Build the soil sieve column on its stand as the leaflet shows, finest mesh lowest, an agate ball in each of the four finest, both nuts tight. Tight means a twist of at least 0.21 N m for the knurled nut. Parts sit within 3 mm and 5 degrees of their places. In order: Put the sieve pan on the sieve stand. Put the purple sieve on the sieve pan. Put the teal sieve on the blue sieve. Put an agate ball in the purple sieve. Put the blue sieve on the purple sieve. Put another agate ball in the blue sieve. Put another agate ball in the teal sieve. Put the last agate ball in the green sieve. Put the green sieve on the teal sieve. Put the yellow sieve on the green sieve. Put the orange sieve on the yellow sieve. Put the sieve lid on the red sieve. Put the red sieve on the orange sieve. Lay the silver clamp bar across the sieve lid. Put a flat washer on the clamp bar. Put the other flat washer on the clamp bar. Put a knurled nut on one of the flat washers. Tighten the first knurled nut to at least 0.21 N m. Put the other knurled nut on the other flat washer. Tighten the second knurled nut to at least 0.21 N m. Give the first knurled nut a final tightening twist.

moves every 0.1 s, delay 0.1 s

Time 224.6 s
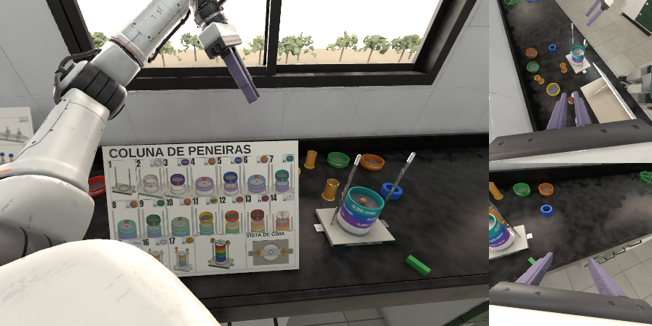C534 R634586296525579556591500459089e618527183 L510536376551585486473500404016e435523340 E543535

R500500499 B500500443
R500500499500501500500 L501500500 B500500436
B500500430
R501500499 B500500426
B500500423
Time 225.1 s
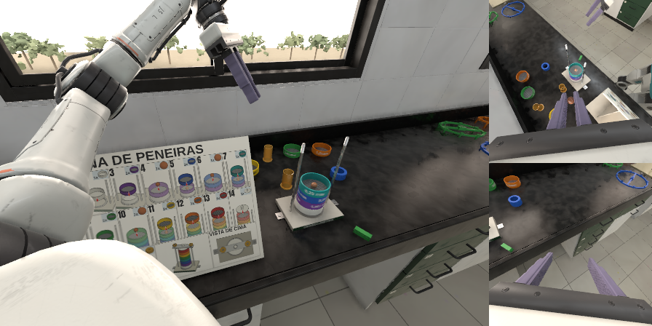C534 R634586295526579556591500458089e618527183 L510536376551585485473500404016e435522340 E543535

B500500422
B500500423
L500499500 B500500425
B500500429
B500500435
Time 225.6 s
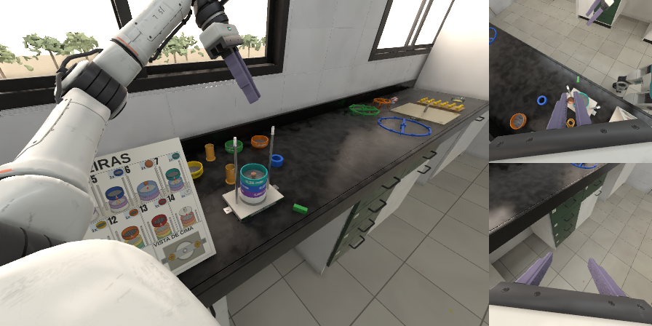C534 R634586295526579556591500458089e618527182 L510536376550585485473500404016e435522340 E543535

B500500442
R499500501 L499500500500500499500 B500500450
B500500460
B500500471
R499500501 B500500482
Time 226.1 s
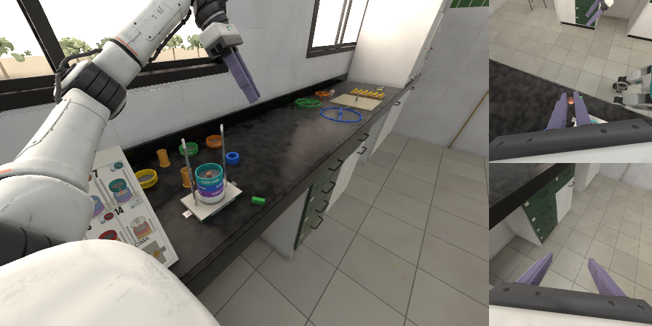C534 R634586295525579556591500458089e618527183 L510536376551585485473500404016e435523340 E543535

L499500501 B501500492
R499500501 L498501501 B505500500
R500500501 B514500504
R501500501500499500500 B525500506
L502501501 B535500508
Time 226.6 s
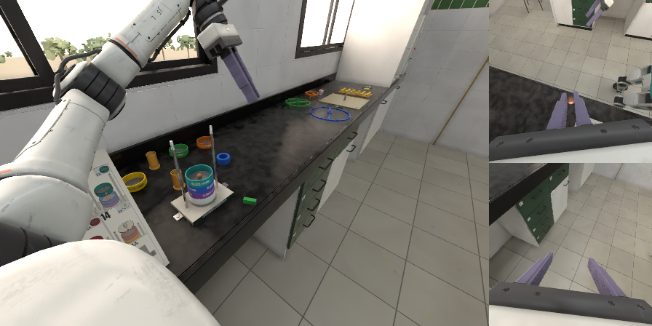C534 R634586296526579556591500458089e620527185 L510536376552585486473500404016e436523342 E543535

B543500510
R500501501 B551501512
B557501514
B562501516
B565501516
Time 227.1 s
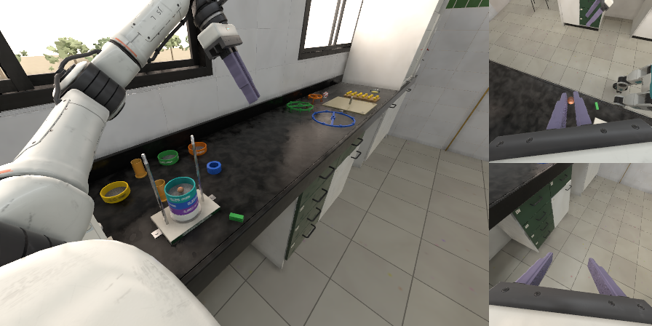C534 R634586296525579556591500459089e618527183 L510536376551585486473500404016e435523340 E543535

B567501516
B568501516
B567501516
B563501516
B558501515
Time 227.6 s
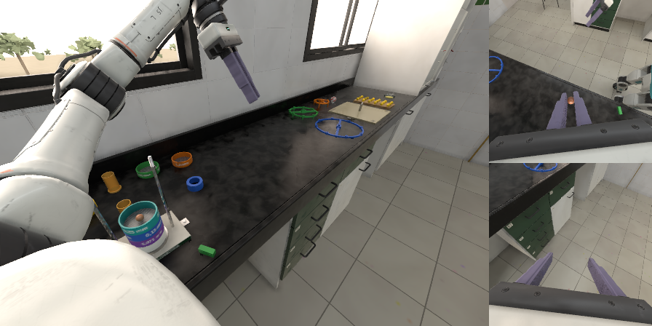C534 R634586296525579556591500459089e620527186 L510536376551585485473500404016e436523342 E543535

B553501513
B546500511
B537500509
L499499499 B528500507
B519500504
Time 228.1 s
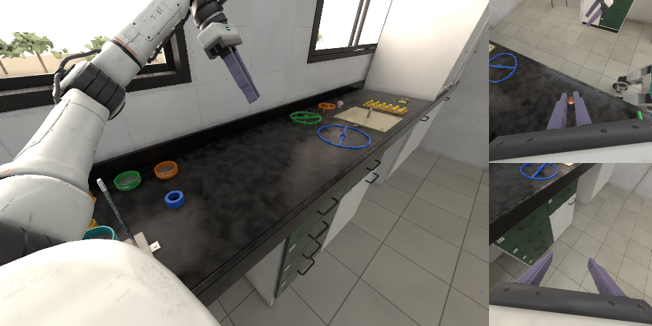C535 R633587296525579556591500459089e619527184 L510536376551585485472500404016e435523341 E543535

B509500502
B501500503
B499500508
B501500515
B502500522
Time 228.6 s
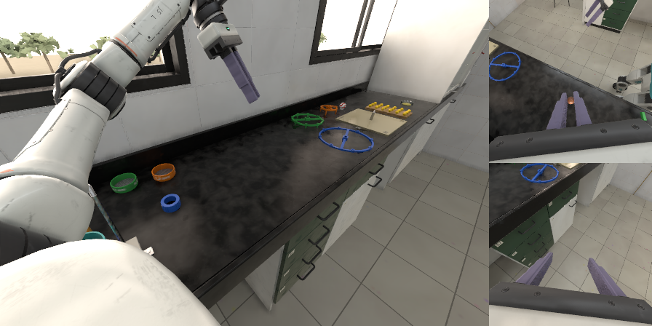C534 R634586296525579556591500459089e618527183 L510536376551585485472500404016e435523341 E543535

R500501502 L500501501 B502500528
B503500534
B503500540
B504500546
L499501501 B504500552
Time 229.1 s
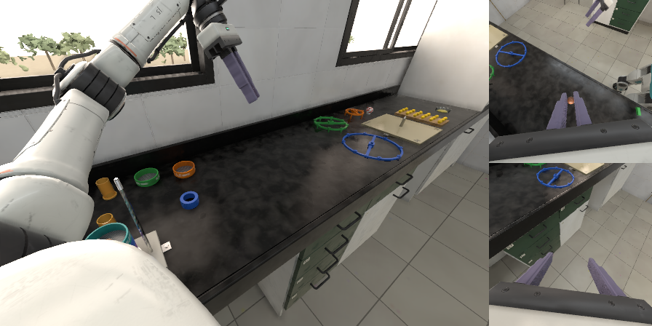C534 R633586296525579556591500459089e619527186 L510536376551585486473500404016e432523339 E543535

B504500557
R499500501 L499500500 B504501562
B504501566
B505500570
L499500500 B505500574
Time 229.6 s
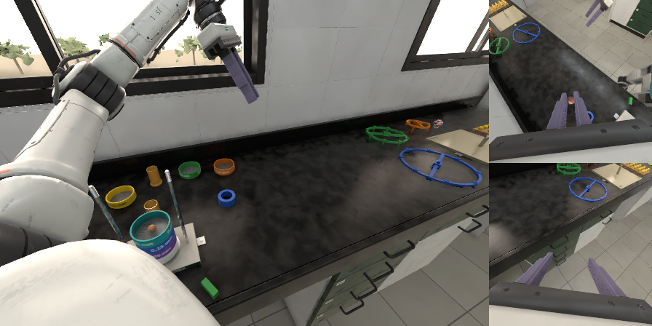C534 R633586296525579556591500459089e618527183 L509536376551585485473500404016e434523340 E543535

B505500577
B505501579
L499500500500499500500 B505501581
B506500583
R500499500 B506500584
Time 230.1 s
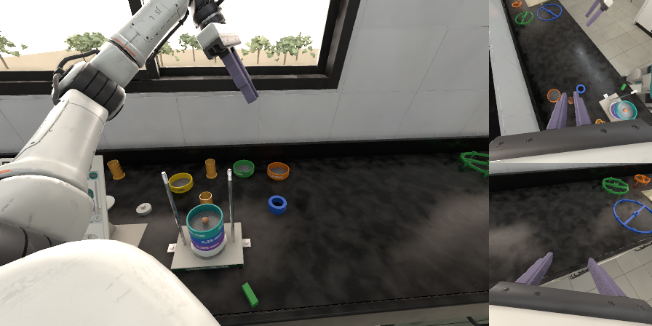C534 R633586296525579556591500459089e618527183 L509536376551585486473500404016e434523340 E543535

B506500584
B505501584
B505501584
B505501582
B506500580
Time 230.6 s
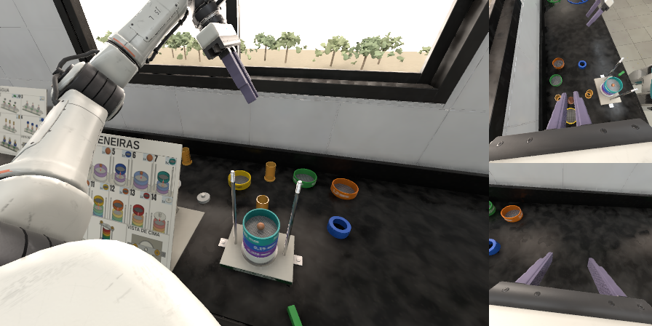C534 R633586296525579556591500459089e618527184 L509536376551585486473500404016e434523340 E543535

B506500578
B505500576
L500500500 B504500573
B504500569
B505500564
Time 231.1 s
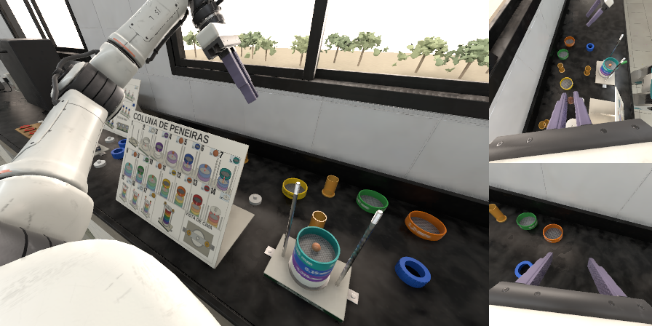C534 R633586296525579556591500459089e618527184 L509536376551585486473500404016e434523340 E543535

L501500500 B504500559
B504501555
B503501550
R500500499 L500500500 B503500544
B503500538
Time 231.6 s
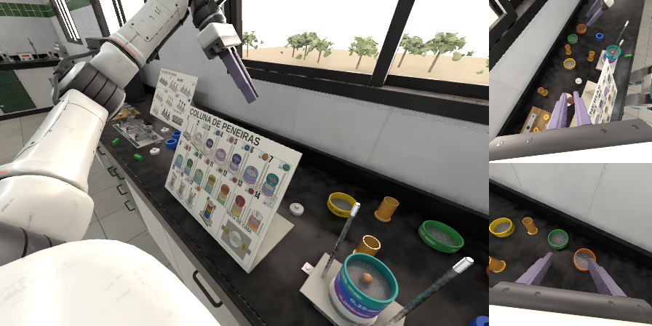C534 R633586296525579556591500459089e618527184 L509536376551585486473500404016e434523340 E543535

L502500499500501501500 B502500532
B501500525
B501500518
B501500512
R501500499 L502500500 B501500506
